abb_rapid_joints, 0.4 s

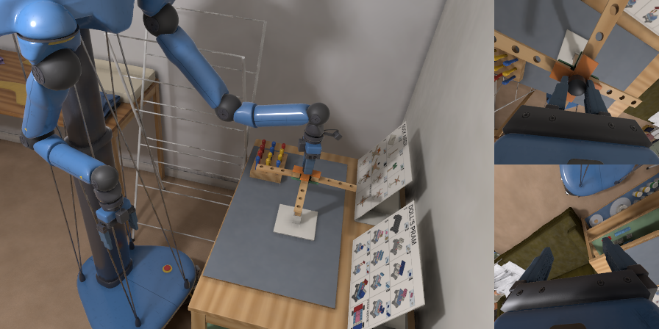R joints 8 -40 136 0 -88 0, 224 -236 973, 14 -2 -99, 14 99 0, 94. L joints 7 37 71 0 -108 -158, 639 283 1075, 0 0 -100, 48 -88 0, 33. Torso joints 835. Base. Camera 927 -877 2004, -32 71 -63, 88 46 7
T_ROB_R: MoveAbsJ [7.8,-39.9,136.1,-0.1,-88.2,0.3], vmax, fine, tool0;
T_ROB_R: g_MoveTo 94.0;
T_ROB_L: MoveAbsJ [6.9,37.4,70.9,0.1,-108.1,-157.9], vmax, fine, tool0;
T_ROB_L: g_MoveTo 32.9;
Set_torso [834.9];
Set_base [0.0,0.0,0.0];

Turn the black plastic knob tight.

T_ROB_R: MoveAbsJ [7.7,-39.9,136.1,-0.1,-88.3,0.4], vmax, fine, tool0;
T_ROB_L: MoveAbsJ [6.9,37.4,70.8,0.1,-107.9,-165.2], vmax, fine, tool0;
T_ROB_L: g_MoveTo 42.9;
Set_base [-0.1,0.0,0.0];
